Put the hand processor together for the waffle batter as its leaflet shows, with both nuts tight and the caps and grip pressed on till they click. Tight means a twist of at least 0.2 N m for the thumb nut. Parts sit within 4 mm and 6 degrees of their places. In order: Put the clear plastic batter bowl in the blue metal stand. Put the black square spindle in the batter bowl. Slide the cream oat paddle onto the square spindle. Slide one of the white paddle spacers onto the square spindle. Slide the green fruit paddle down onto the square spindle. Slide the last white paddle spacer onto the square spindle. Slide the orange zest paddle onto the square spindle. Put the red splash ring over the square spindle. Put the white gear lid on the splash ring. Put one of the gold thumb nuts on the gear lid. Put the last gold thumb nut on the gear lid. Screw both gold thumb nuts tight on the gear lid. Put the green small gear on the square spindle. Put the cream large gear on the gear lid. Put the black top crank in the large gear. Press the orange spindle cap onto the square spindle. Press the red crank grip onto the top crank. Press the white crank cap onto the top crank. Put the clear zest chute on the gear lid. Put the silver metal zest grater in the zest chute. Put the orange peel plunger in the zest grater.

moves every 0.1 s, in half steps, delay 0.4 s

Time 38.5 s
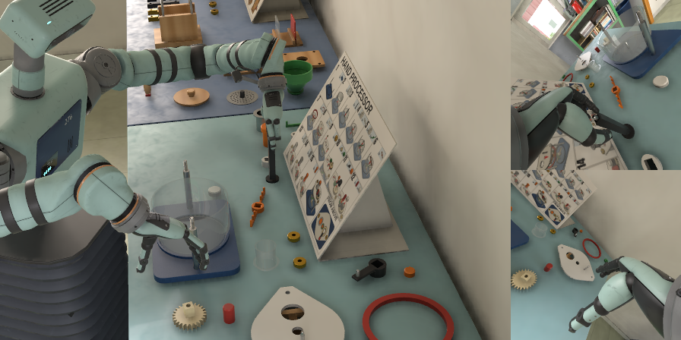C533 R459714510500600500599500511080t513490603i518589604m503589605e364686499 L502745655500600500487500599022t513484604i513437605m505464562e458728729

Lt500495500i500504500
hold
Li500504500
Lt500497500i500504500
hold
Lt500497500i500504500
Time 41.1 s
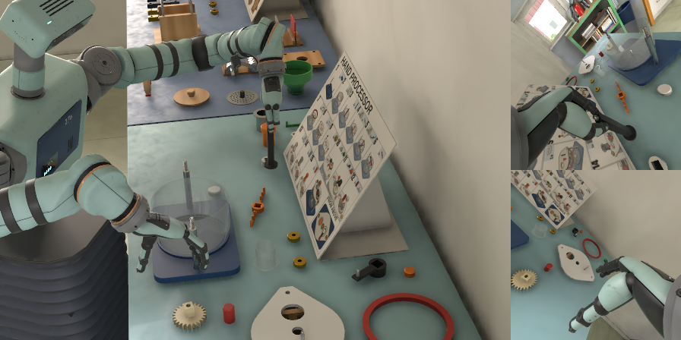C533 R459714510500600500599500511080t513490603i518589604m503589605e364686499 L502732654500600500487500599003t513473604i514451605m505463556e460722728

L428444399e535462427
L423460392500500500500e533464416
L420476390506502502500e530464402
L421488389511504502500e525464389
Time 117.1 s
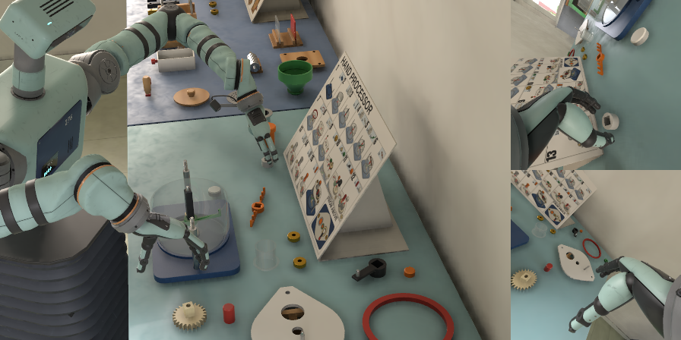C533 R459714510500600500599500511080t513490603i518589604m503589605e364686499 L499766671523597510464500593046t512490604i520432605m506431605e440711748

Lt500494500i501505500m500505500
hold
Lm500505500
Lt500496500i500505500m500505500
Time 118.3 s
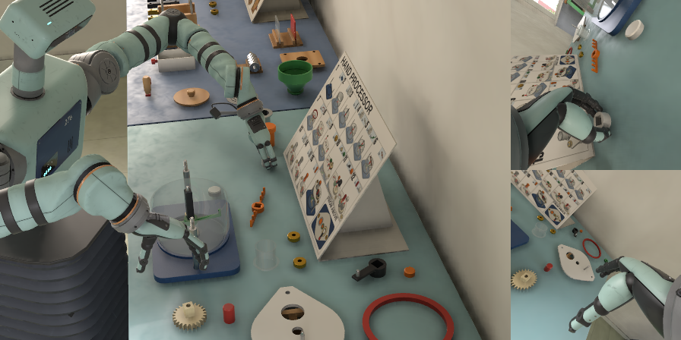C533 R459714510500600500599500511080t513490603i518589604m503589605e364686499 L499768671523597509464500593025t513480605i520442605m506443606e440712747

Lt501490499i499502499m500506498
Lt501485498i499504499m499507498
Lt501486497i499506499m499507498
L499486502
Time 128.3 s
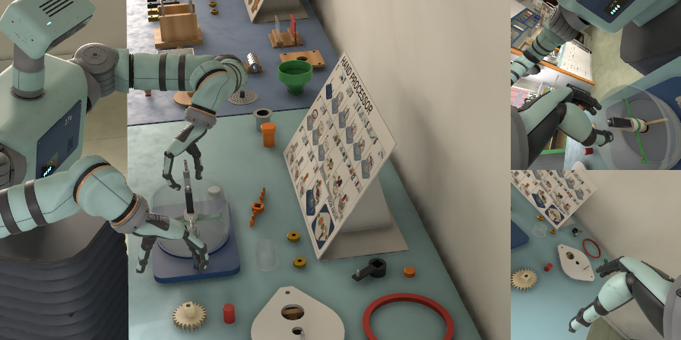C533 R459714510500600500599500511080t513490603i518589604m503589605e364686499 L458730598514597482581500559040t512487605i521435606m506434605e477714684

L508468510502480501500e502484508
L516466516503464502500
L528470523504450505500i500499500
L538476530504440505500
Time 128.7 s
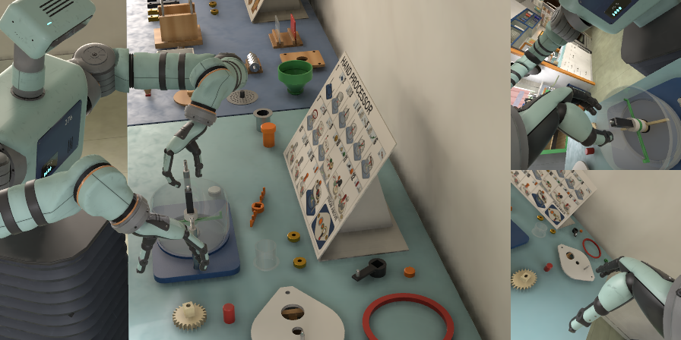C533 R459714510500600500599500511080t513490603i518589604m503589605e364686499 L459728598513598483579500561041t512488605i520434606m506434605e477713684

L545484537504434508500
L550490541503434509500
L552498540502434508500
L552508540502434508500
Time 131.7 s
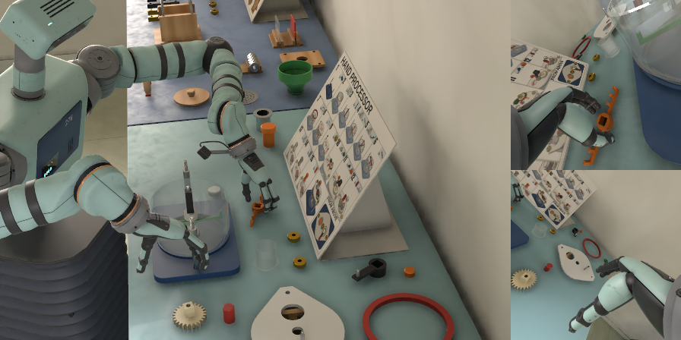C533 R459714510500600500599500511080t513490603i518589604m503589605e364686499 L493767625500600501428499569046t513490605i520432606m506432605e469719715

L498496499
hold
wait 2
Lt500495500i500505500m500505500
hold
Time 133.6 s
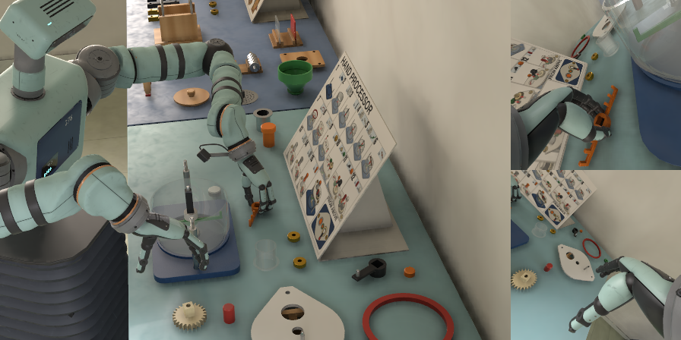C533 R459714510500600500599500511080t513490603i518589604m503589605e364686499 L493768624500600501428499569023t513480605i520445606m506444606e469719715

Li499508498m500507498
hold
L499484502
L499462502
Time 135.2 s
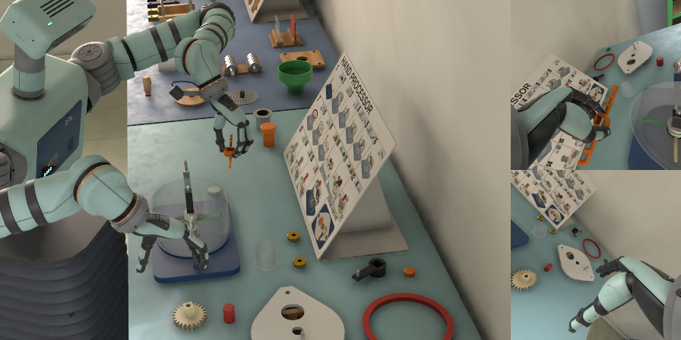C533 R459714510500600500599500511080t513490603i518589604m503589605e364686499 L475722610488598486410495543021t513479604i520446606m505445605e472687700

L481532489
hold
L498500503
L498496503
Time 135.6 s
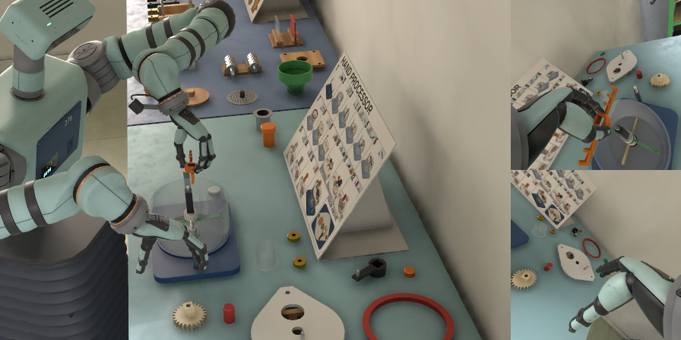C533 R459714509500600500599500511080t513490603i518589604m503589605e364686499 L459726598487598484408494539021t513479605i520446606m505445605e473683684

hold
L498504503500498500500
L499516504498498499500
L501520506498498499500e507526500
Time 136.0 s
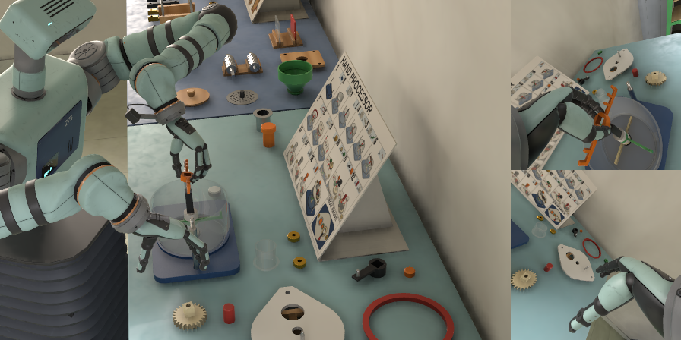C533 R459714510500600500599500511080t513490603i518589604m503589605e364686499 L459729598487598484408494540021t513479605i520446606m505445605e473684683

L501518506
L499512504
L499510504
L498504503
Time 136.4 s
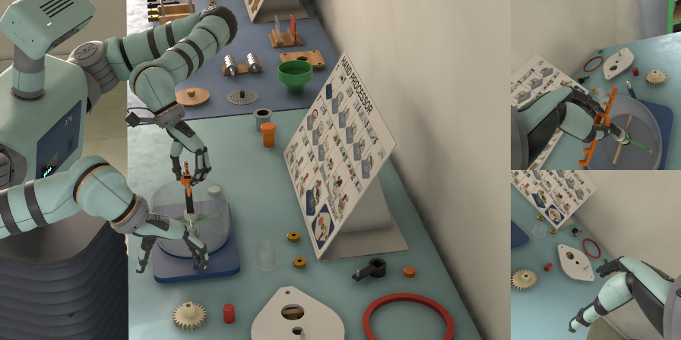C533 R459714510500600500599500511080t513490603i518589604m503589605e364686499 L459732598487598483408495538021t513479605i520446606m505445605e474686683

L496500499
L493498496
L493498496
L494498498503500495500
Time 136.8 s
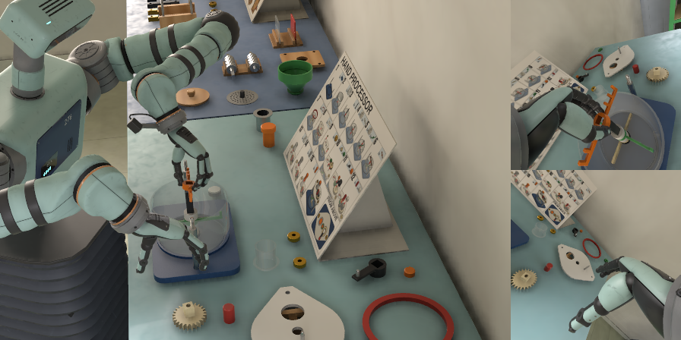C533 R459714510500600500599500511080t513490603i518589604m503589605e364686499 L459734599487598483408495538021t513479605i520446606m505445605e474688683

L496498499511500491500
L496498499515500488500
L496498499516500487500
L496500499515500488500
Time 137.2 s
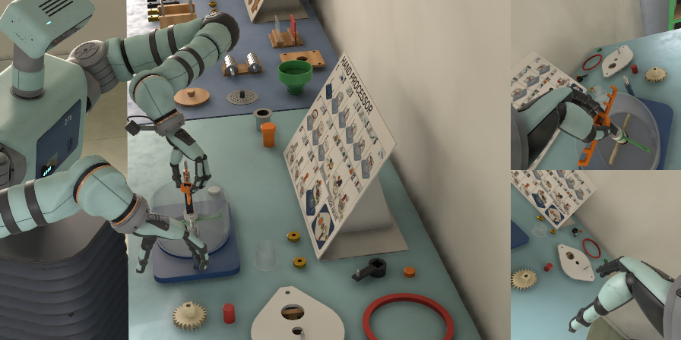C533 R459714510500600500599500511080t513490603i518589604m503589605e364686499 L458735597489598484408496538021t513479605i520446606m505445605e474687681

L499502502511500491500
L499502504507500493500
hold
hold
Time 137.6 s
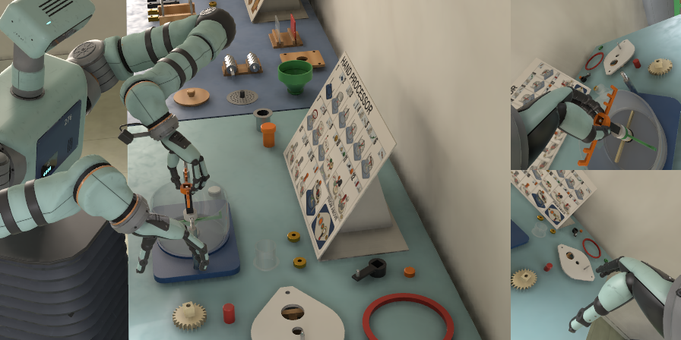C533 R459714510500600500599500511080t513490603i518589604m503589605e364686499 L458735597498600496407499538021t513479605i520446606m505445605e472682673

L499498502
hold
L498508503
L498526503
L498538503499498502500
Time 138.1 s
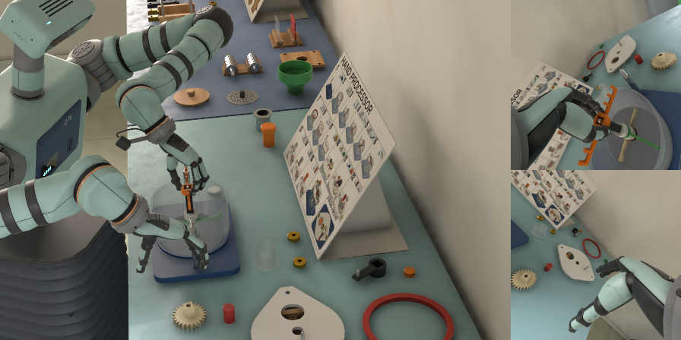C533 R459714510500600500599500511080t513490603i518589604m503589605e364686499 L458736597501600500407501538021t513479605i520446606m505445605e471681672

L499536502
L499528502
L498518503
L498512503
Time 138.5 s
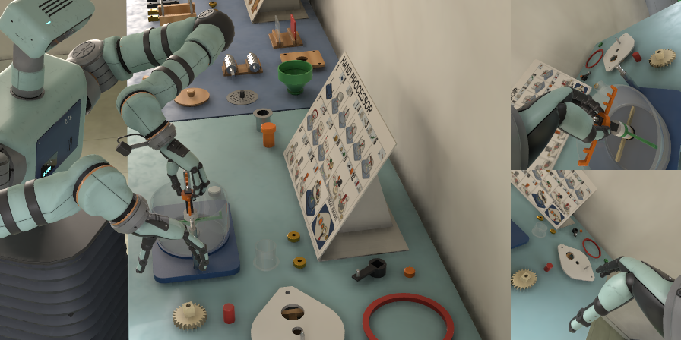C533 R459714510500600500599500511080t513490603i518589604m503589605e364686499 L458740597501600500407501538021t513479605i520446606m505445605e472682671

L498510503
L499508502
hold
hold
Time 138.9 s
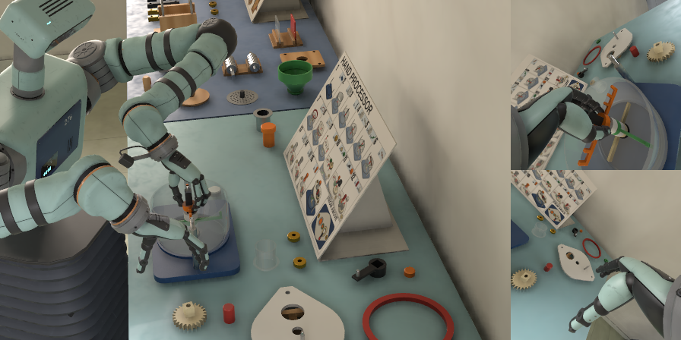C533 R459714510500600500599500511080t513490603i518589604m503589605e364686499 L458747597500600499407500537021t513479605i520446606m505445605e473687670

hold
hold
hold
L499498504
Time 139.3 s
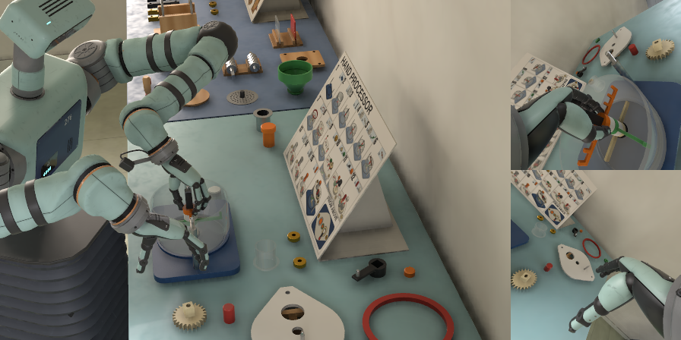C533 R459714510500600500599500511080t513490603i518589604m503589605e364686499 L458748597500600499407500537021t513479605i520446606m505445605e473688669

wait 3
L498498503t501493499i499504499m500504499
Lt499500500i500501500m500501500
Lt500501500i500499500m500499500
Lt500501500i500498500m500498500
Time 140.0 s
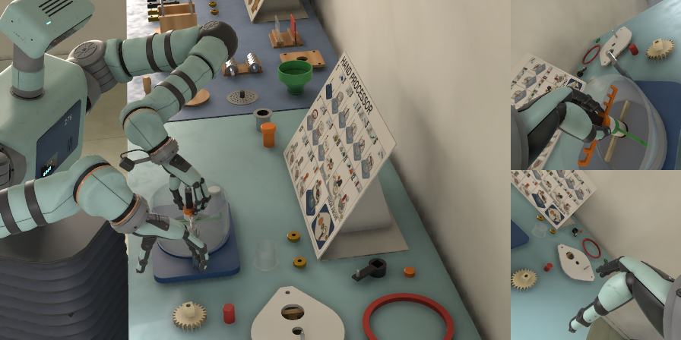C533 R459714510500600500599500511080t513490603i518589604m503589605e364686499 L458748597500600499407500537021t513479605i520446606m505445605e473688670

Lt500502500i500497500m500497500
Lt500502500i500497500m500497500
Lt500507500i500491500m500492500
Lt500506500
Lt500504500
hold
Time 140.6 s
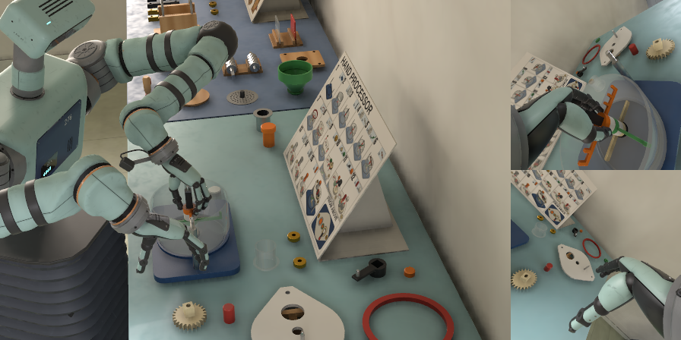C533 R459714510500600500599500511080t513490603i518589604m503589605e364686499 L458748598500600499407500537027t513482605i520443606m505442606e473688670

hold
hold
hold
hold
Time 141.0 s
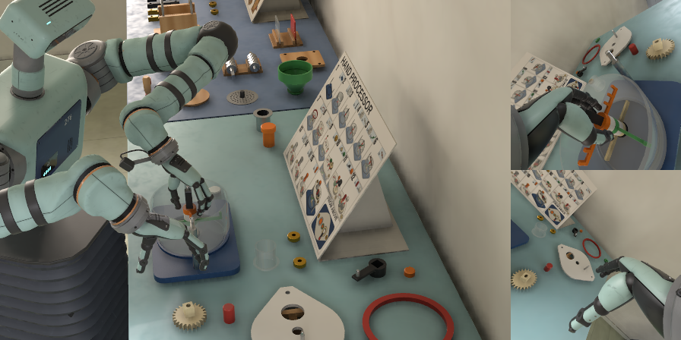C533 R459714510500600500599500511080t513490603i518589604m503589605e364686499 L458748598500600499407500537040t513487605i520434606m505435606e473688670

L499486502
L499470502e500492507
L498450503e496480509
L498432503
L498430503
L499440502
L499458502
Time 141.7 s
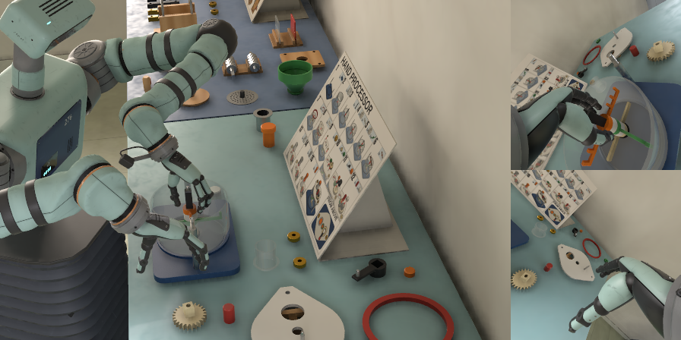C533 R459714510500600500599500511080t513490603i518589604m503589605e364686499 L458744597500600499407500537040t513487605i520434606m505435606e473685671

hold
hold
hold
hold
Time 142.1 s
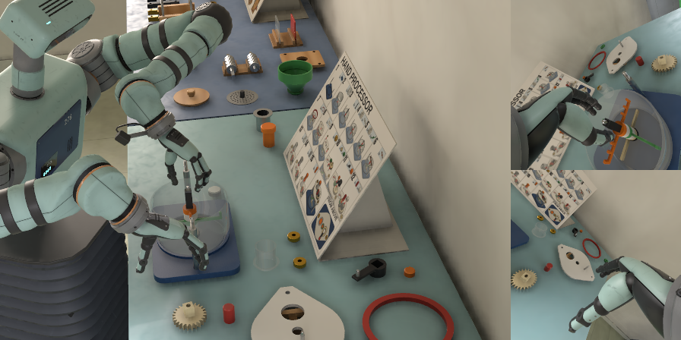C533 R459714510500600500599500511080t513490603i518589604m503589605e364686499 L458732598500600499407500537040t513487605i520434606m505435606e470678673

L498496503
Rt500497499i500504498m500502499
Rt500490495i500511494m500507496
Rt500484491i500514491m500514492
Rt499484488i500518487m500514491
Rt499489490i500513489m500514489
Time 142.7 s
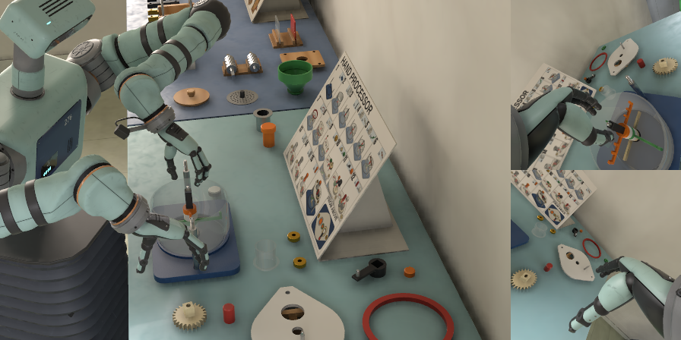C533 R459714510500600500599500511080t513490603i518589604m503590605e364686499 L458730598500600499407500537040t513487605i520434606m505435606e470677673

Rt499494494
Rt501497497m500505496
hold
L499498504500502500500
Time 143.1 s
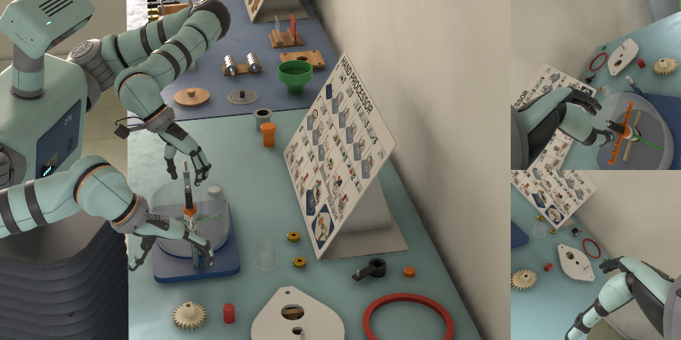C533 R459714510500600500599500511080t512473593i518605594m503604597e364686499 L458730598500600499407500537040t513487605i520434606m505435606e470677673

L507498514500512500500
L516496530500524500500
L531498557500538500500
L546500582500548500500e515582635
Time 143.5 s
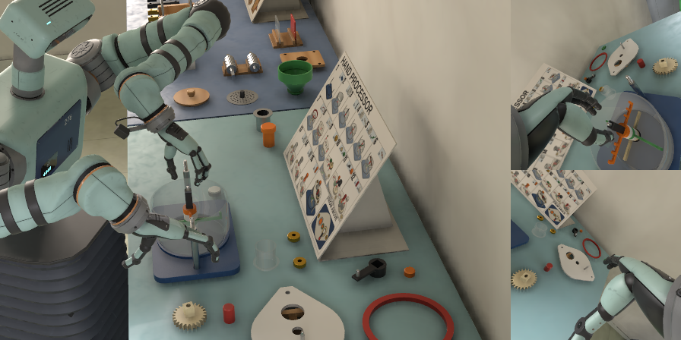C533 R459714510500600500599500511080t513469589i518610590m503611591e364686499 L458730598500600499407500537040t513487605i520434606m505435606e470677673

L557504599499556502500
L561506606500558500500
L557510599501556498500
L548516583500550500500
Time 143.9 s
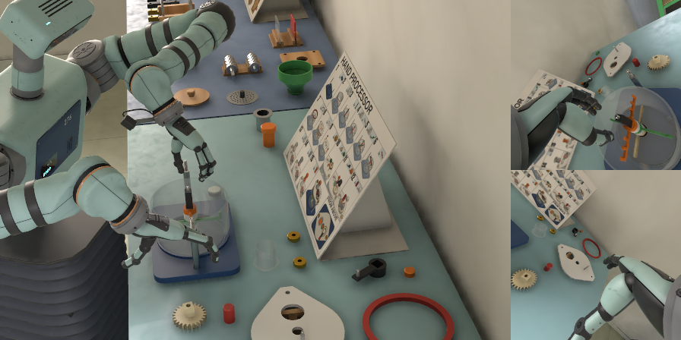C533 R459714510500600500599500511080t513469589i518610590m503611591e364686499 L463730606500600500418500557040t513487605i520434606m505435606e473689694

L534522557500536500500
L519522532501524498500
L507514514
hold
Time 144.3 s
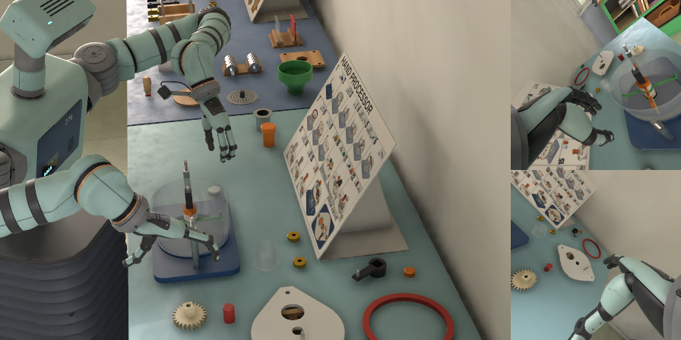C533 R459714510500600500599500511080t513469589i518610590m503611591e364686499 L476732628499600499449500586040t513487605i520434606m505435606e463701724

hold
hold
hold
hold
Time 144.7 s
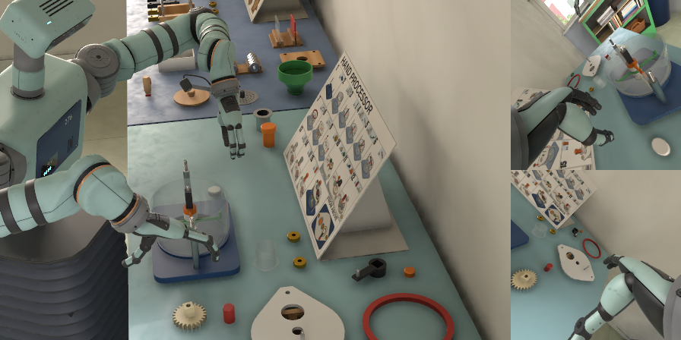C533 R459714510500600500599500511080t513469589i518610590m503611591e364686499 L480736634500600499462501593040t513487605i520434606m505435606e461704729

L498498499500502500500
hold
hold
hold
B501497504
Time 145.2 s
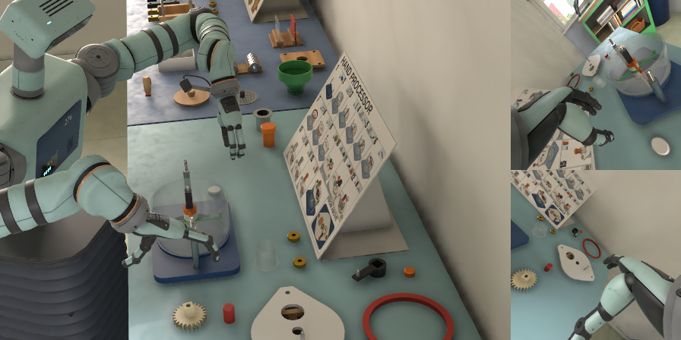C533 R459714510500600500599500511080t513469589i518610590m503611591e364686499 L480736634500600500463500593040t513487605i520434606m505435606e461704728

B504489515
B508478529
B512468543
B515459555
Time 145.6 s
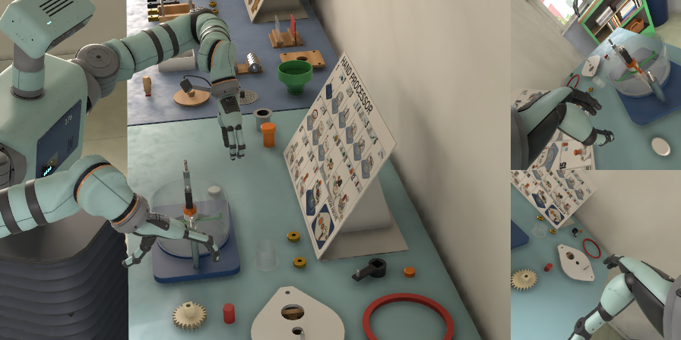C533 R459714510500600500599500512080t513469589i518610590m503611591e365686498 L480736635500600499463500593040t513487605i520434606m505435606e460704728

L499496494 B518453564
B519450568
B519450568
B519452565
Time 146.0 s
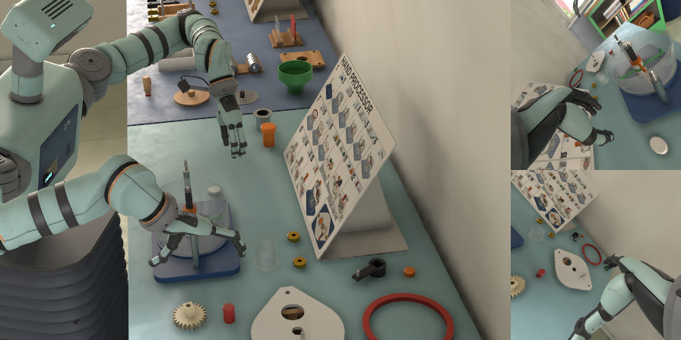C533 R475714510500600500597500524080t513469589i518610590m503611591e383686486 L480736636500600499451500587040t513487605i520434606m505435606e449704726

B516457558
B513465547
B509475533
B505487518
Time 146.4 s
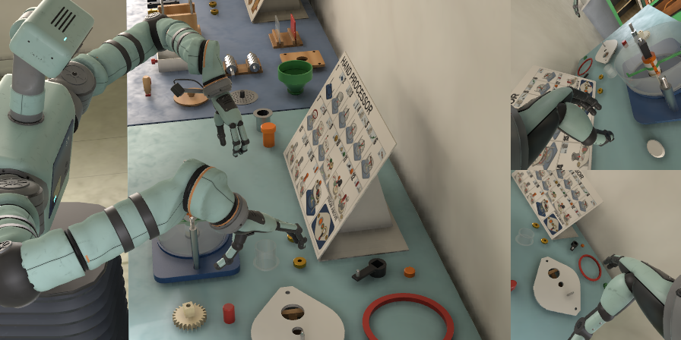C533 R500714512500600500590500544080t513469589i518610590m503611591e415686471 L479736637500600500434500575040t513487605i520434606m505435606e430704720

hold
hold
hold
hold
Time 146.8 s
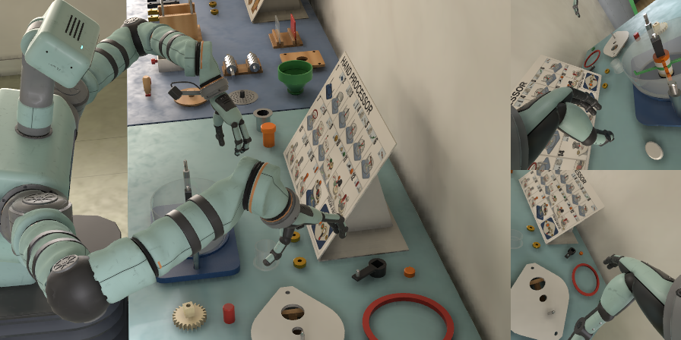C533 R514715516500600500585500553080t513469589i518610590m503611591e433686466 L479736637500600500427500568040t513487605i520434606m505435606e421704715

hold
hold
hold
hold
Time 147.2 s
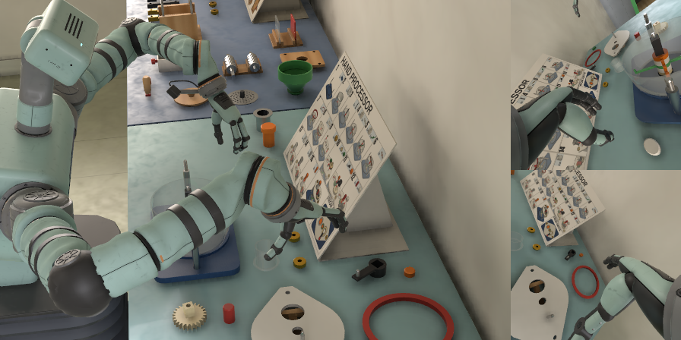C533 R513714517500600500585500553080t513469589i518610590m503611591e433686466 L479736639500600499427500568040t513487605i520434606m505435606e421704715

hold
hold
R515514503500502500500t500505505i500494505m500494505
R535532509500504500500t500510509i500488509m500489509
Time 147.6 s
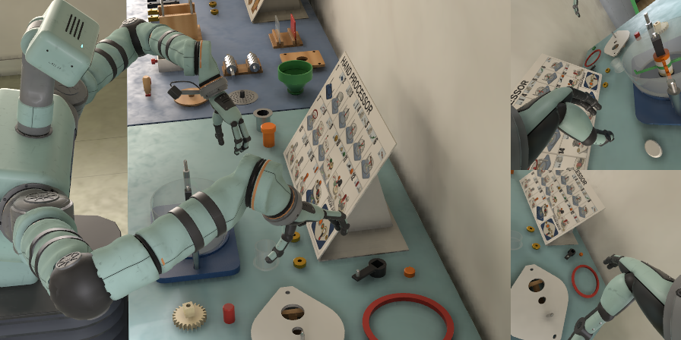C533 R513714517500600500585500553080t513469589i518610590m503611591e433686466 L479736638500600500427500568040t513487605i520434606m505435606e421704715

R555548515500512500500t500511508i500488509m500488509
R570564518500518500500t500508505i500494504m500494504
R583576520499524497500t500505503i500496503m500495503
R589582522499530497500t500501501i500497501m500498500
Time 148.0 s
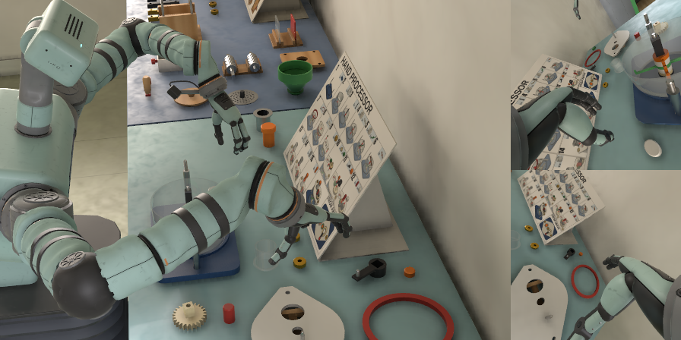C533 R516717517500600500585500552080t513471592i518607592m503608594e434686467 L479736638500600500427500568040t513487605i520434606m505435606e421704715

R592582524499532497500t500505501i500488504m500492502
R591584523499532497500t500497498i500499501m500499501
R585576521499526497500t500501501i500503499m500502500
R574566519498520496500t500511504i500496502m500497501e557536572
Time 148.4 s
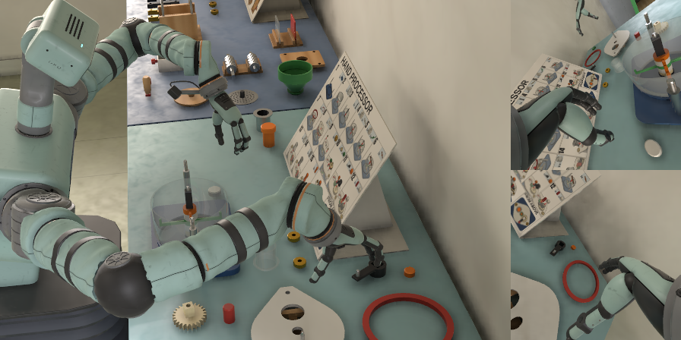C533 R535734522499600500593501536080t513482599i518597600m503597601e451694476 L479736638500600500427500568040t513487605i520434606m505435606e421704715

R553550514498512496500t500499500i500502499m500501500e542530560
R535532509499506494500t500503501i500498501m500499501
R517516504t500495498i500504498m500503499
R504502501
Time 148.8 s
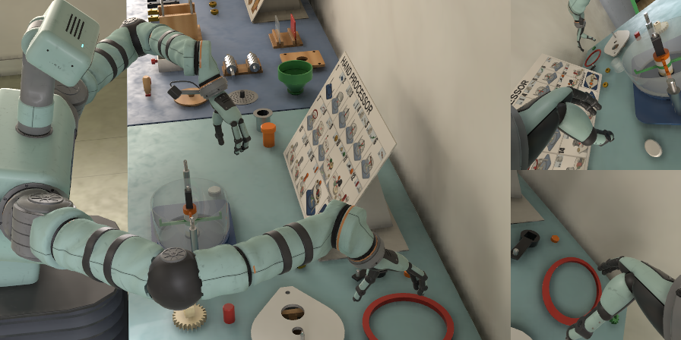C533 R555752527498600500599502517080t513485601i518594601m503595602e465703490 L479736638500600500427500568040t513487605i520434606m505435606e421703715

hold
R497496501500500500500
hold
hold
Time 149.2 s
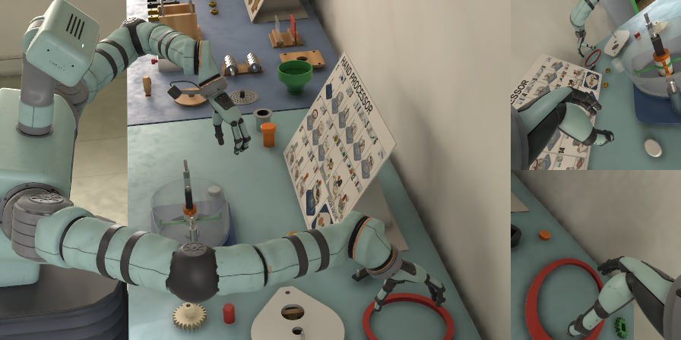C533 R560757528500600500599500514080t513485601i518594601m503596602e468706495 L479736638500600500427500568040t513487605i520434606m505435606e421704715

hold
hold
R496494499
R496492499
hold
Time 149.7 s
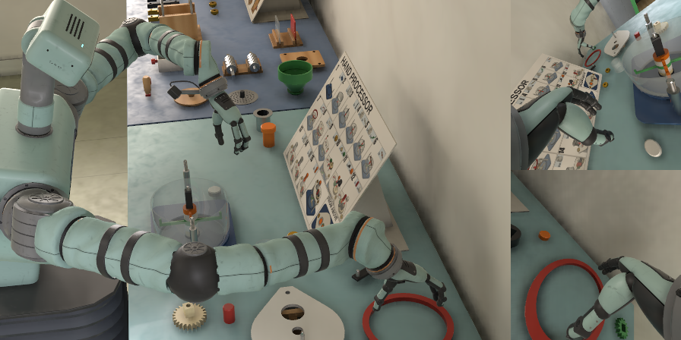C533 R560757528500600500599500515080t513483600i518596600m503597601e468706496 L479736638500600499427500568040t513487605i520434606m505435606e421704715

hold
R498520499
R499544497
R499548497
R498544499
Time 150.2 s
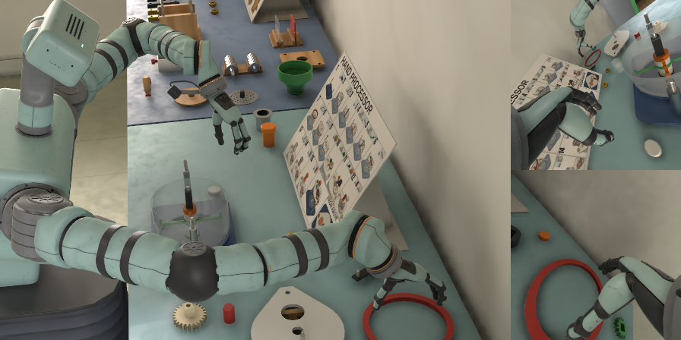C533 R560756528500600500599500514080t513483600i518596600m503597601e468706495 L479736638500600500427500568040t513487605i520434606m505435606e421704715

R497534501
R496524499
R496510499
hold
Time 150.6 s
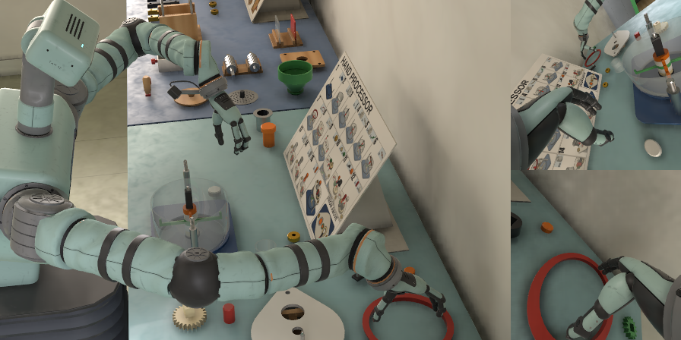C533 R560766528500600500599500515080t513483600i518596600m503597601e469712496 L479736638500600500427500568040t513487605i520434606m505435606e421704715

hold
hold
R497508501t501494496i500506496m500505496
R497512501t501489493i500512492m501511492
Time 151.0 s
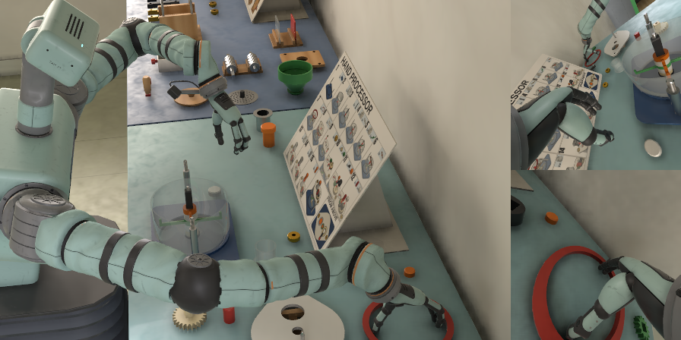C533 R560770528500600500599500514080t513483600i518596600m503598601e469713497 L479736638500600499427500568040t513487605i520434606m505435606e421704715

R498512499t500487489i500513491m501514490
R498506499t499490488i500509493m501514489
Rt499491488m500514489
R496496499t499489488i500506495m500515490
R492474504494500501500t501487488i500506495m500515491
